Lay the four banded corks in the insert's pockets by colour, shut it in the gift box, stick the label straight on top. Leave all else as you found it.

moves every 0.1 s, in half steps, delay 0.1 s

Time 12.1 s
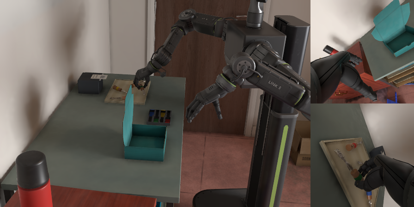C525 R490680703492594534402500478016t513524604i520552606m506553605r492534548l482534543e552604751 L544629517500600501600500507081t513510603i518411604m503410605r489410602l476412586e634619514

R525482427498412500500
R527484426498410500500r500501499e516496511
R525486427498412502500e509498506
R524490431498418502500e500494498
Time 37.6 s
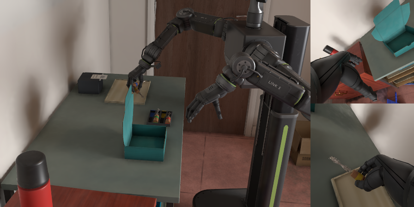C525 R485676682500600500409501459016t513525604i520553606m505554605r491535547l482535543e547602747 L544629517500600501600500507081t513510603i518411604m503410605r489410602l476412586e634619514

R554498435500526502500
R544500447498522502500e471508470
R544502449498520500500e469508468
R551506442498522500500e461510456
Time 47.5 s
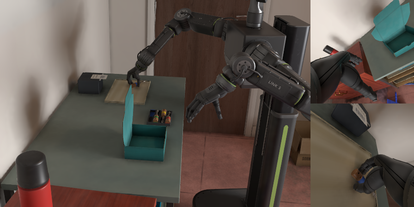C525 R480687728512598516419500559033t512516605i520562606m505562605r491534555l482533550e545602746 L544629517500600501600500507081t513510603i518411604m503410605r489410602l476412586e634619514

hold
Rt500505500i500496500m500497500
Rt500507500i500490500m500491500
Rm500489500
Rt500505500i500493500m500494500
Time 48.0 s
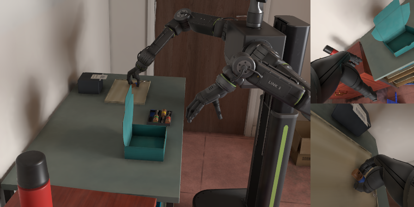C525 R480687728512598516419500559026t512520605i520559606m505559606r491534555l482533550e545603746 L544629517500600501600500507081t513510603i518411604m503410605r489410602l476412586e634619514

Rt500504500i500496500m500496500
Rt500503499i499497499m500498499
Rt501507498i499495498m500496498r500500499l501500498
Rt501509497m500496498r500500497
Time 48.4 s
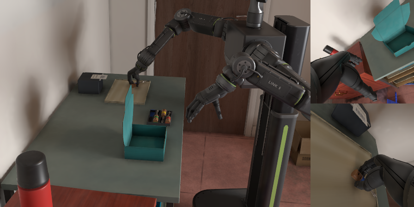C525 R480687728512598516419500559017t512523605i520553606m505553606r491534555l482533550e546603746 L544629517500600501600500507081t513510603i518411604m503410605r489410602l476412586e634619514

Rt501511497i500495498m500495498
Rr500500498l501500498
Rt501510498i499495499r500500498
Rr500500498l500500498
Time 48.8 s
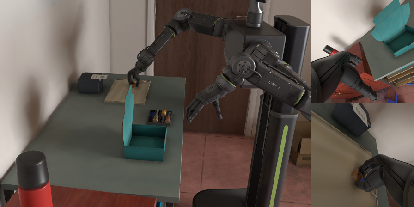C525 R480687728512598516419500559016t513523604i520552605m506552605r492534552l483533548e546603746 L544629517500600501600500507081t513510603i518411604m503410605r489410602l476412586e634619514

hold
Rr500500498l500500498
hold
R502490498500496500500
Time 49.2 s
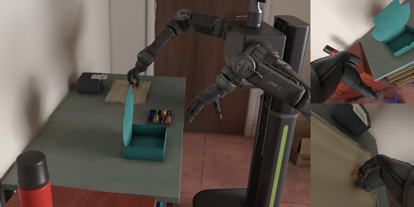C525 R480687728512598516419500559016t513523605i520552606m506552605r492533550l482533545e546603746 L544629517500600501600500507081t513510603i518411604m503410605r489410602l476412586e634619514

R503472496500494500500r500501498l500501499
R506460487500482500500
R511458473500466500500e530494526
R516466458500448500500e537502531
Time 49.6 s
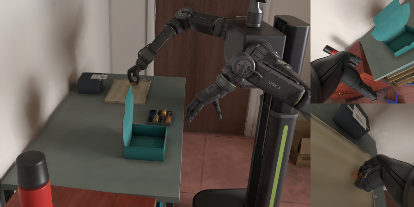C525 R481683727511598517416500554016t513523605i520552606m506552605r492534548l482534544e547601747 L544629517500600501600500507081t513510603i518411604m503410605r489410602l476412586e634619514

R520474445500430500500r500501499l500501499e544514536
R523480437500418500500
R524482431500410500500
R525484429498408500500
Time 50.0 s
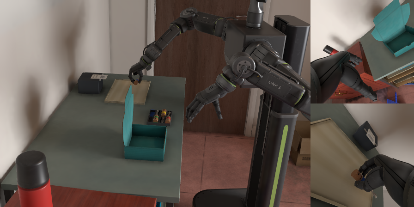C525 R483679718504598521402500518016t513523605i520552606m506552605r492535547l482535543e553602752 L544629517500600501600500507081t513510603i518411604m503410605r489410602l476412586e634619514

R527486430498406500500
R527488430498408500500
R526488432498410502500
R523490437498416502500
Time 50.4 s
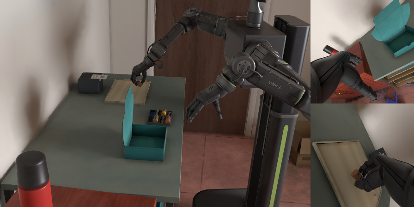C525 R487677706494598520405501468016t513523605i520552606m506552605r492535547l482535543e558602755 L544629517500600501600500507081t513510603i518411604m503410605r489410602l476412586e634619514

R520492447498426502500e507502505
R517494452498434502500e502502500
R516496454498440500500e494502497
R517498450498434500500e487502492
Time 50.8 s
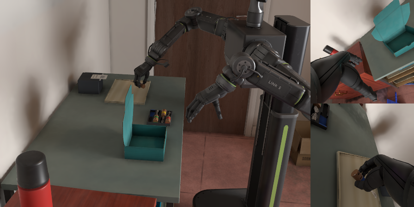C525 R490676697486598516427500432016t513523605i520552606m506552605r492535547l482535543e560602756 L544629517500600501600500507081t513510603i518411604m503410605r489410602l476412586e634619514

R520498443498424500500e478502486
R521498437498416500500e471502481
R522498433498412500500e464504475
R522498435498414500500e458510472
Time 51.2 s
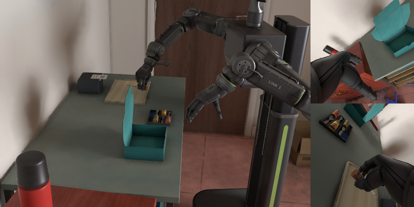C525 R492676688481598509460501408016t513523605i520552606m506552605r492535547l482535543e557602754 L544629517500600501600500507081t513510603i518411604m503410605r489410602l476412586e634619514

R521500439498420500500e461516471
R518500446496428499500e463522471
R517500452496436499500e464520471
R517502452498438500500e461518467
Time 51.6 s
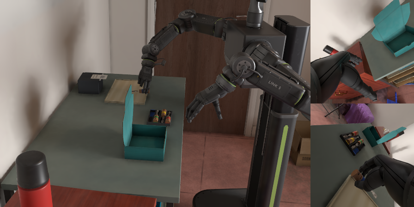C525 R495676678480598500503501400016t513523605i520552606m506552605r492535547l482535543e551604750 L544629517500600501600500507081t513510603i518411604m503410605r489410602l476412586e634619514

R517504448498430500500e451518455
R519506440498422500500
R520508434498414500500
R522508433498410502500
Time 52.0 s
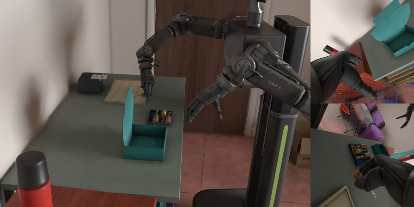C525 R498677669482598492541500409016t513523605i520552606m506552605r492535547l482535543e543607743 L544629517500600501600500507081t513510603i518411604m503410605r489410602l476412586e634619514

R522510431500408502500e436518413
R522510431500408500500e433510399
R521510431500408500500e436506391
R520512434500414500500e446502393
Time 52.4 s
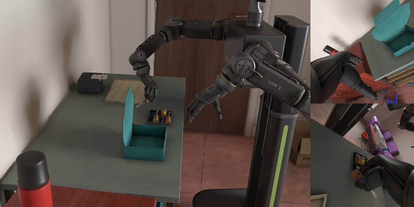C525 R501678658488598483581500441016t513523605i520552606m506552605r492535547l482535543e533610731 L544629517500600501600500507081t513510603i518411604m503410605r489410602l476412586e634619514

R518512442500424500500e454492394
R515508452500438500500e464482406
R513506464500452500500e473482422
R508504477500468502500e483490448
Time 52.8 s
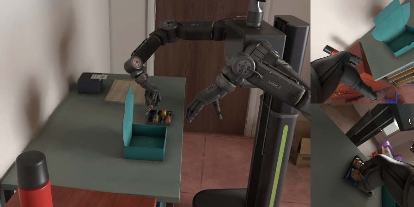C525 R504680648496598480598499479016t513523605i520552606m506552605r492535547l482535543e525610714 L544629517500600501600500507081t513510603i518411604m503410605r489410602l476412586e634618514

R504500489500482502500
R503500496
hold
hold
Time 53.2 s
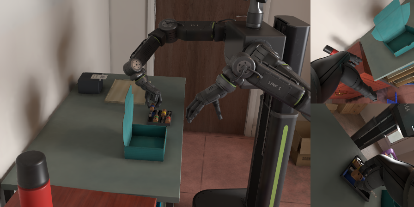C525 R505681646498598479599500490016t513523605i520552606m506552605r492535547l482535543e523608708 L544629517500600501600500507081t513510603i518411604m503410605r489410602l476412586e634619514

hold
hold
hold
R503498505t500510497m499496499r499501500
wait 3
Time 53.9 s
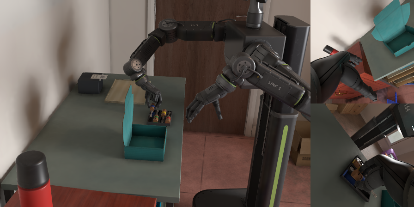C525 R505681646498598479599500490016t512524604i520552606m505552606r491536547l482535543e523608708 L544629517500600501600500507081t513510603i518411604m503410605r489410602l476412586e634619514

hold
R501510506500502500500
R500522510
R500528512500504500500
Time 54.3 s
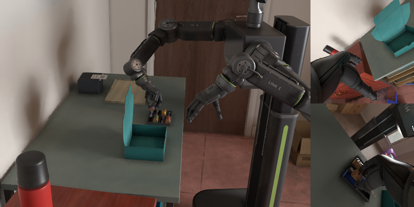C525 R505681646498598479599500489016t512524604i520552606m505552606r491536547l482535543e523608708 L544629517500600501600500507081t513510603i518411604m503410605r489410602l476412586e634619514

R500528510
R502520511
R502512513
R503506515
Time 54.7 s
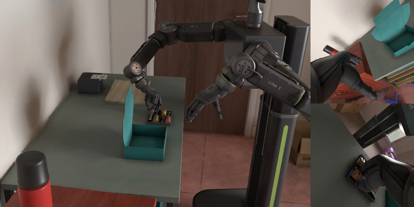C525 R505685648498598479599500488016t512524604i520552606m505552606r491536547l482535543e524611708 L544629517500600501600500507081t513510603i518411604m503410605r489410602l476412586e634619514

R503504517
hold
hold
hold
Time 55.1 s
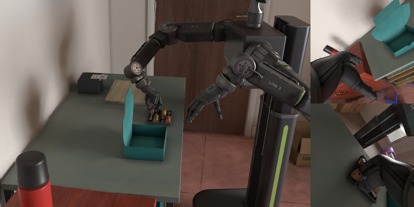C525 R505686650497598479599500488016t512523604i520552605m505552606r491536547l482535543e524611710 L544629517500600501600500507081t513510603i518411604m503410605r489410602l476412586e634619514

hold
R502500502
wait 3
R502498502
hold
hold
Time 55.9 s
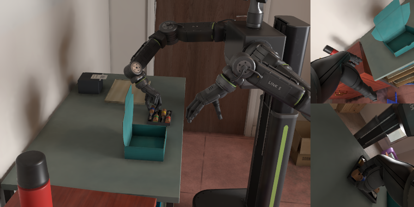C525 R505686650498598480599500488016t512524604i520552606m505552606r491536547l482535543e524611710 L544629517500600501600500507081t513510603i518411604m503410605r489410602l476412586e634619514

hold
Rt502509498
Rt501504499i500498499m500498499
Rt499500500i500501500m500501500
Rt499499500
Rt500499500i500502500m500502500
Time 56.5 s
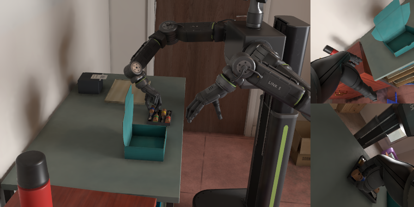C525 R505686650498598480599500488017t512523604i520553606m505553606r491536547l482535543e524611710 L544629517500600501600500507081t513510603i518411604m503410605r489410602l476412586e634619514

Rt500498500i500502500m500502500
Rt500497500i500503500m500503500
Ri500505500m500505500r500500501l500500501
Rt501499500i500504500r500499504l500499503
